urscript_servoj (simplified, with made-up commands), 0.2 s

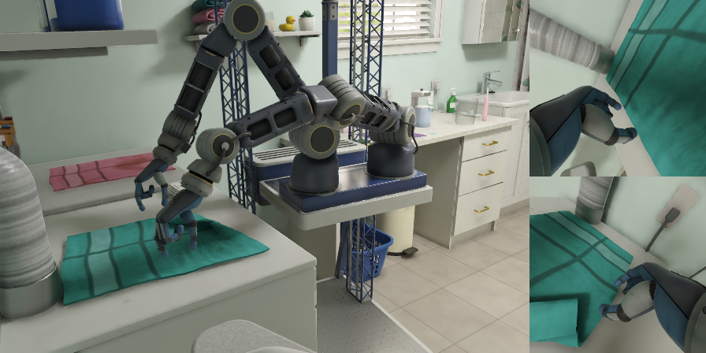R joints 94 24 -10 127 101 29 -101, 196 -595 51, 34 2 -94, 4 -100 0, 26, tips 12 13 104, 12 66 105, 5 37 63, -8 34 56. L joints -57 67 37 45 -46 38 -2, 462 -582 50, 21 1 -98, -4 100 0, 26, tips 12 -13 104, 12 -66 105, 5 -37 62, -8 -34 56. Torso joints 482. Camera 1203 -679 427, -89 34 -31, 38 93 -5
right: servoj([1.6482, 0.4239, -0.1826, 2.2196, 1.7542, 0.5146, -1.7664])
right: rq_move(174)
right: set_thumb([0.012, 0.013, 0.104])
right: set_index([0.012, 0.066, 0.105])
right: set_middle([0.005, 0.037, 0.063])
right: set_ring([-0.008, 0.034, 0.056])
left: servoj([-0.9900, 1.1672, 0.6447, 0.7894, -0.7974, 0.6656, -0.0409])
left: rq_move(174)
left: set_thumb([0.012, -0.013, 0.104])
left: set_index([0.012, -0.066, 0.105])
left: set_middle([0.005, -0.037, 0.062])
left: set_ring([-0.008, -0.034, 0.056])
set_torso([0.482])

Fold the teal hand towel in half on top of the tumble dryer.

right: servoj([1.6693, 0.4661, -0.1565, 2.2319, 1.8554, 0.5206, -1.8799])
left: servoj([-0.9869, 1.1885, 0.6375, 0.8008, -0.8039, 0.6331, -0.0406])
left: rq_move(175)
left: set_middle([0.005, -0.037, 0.063])
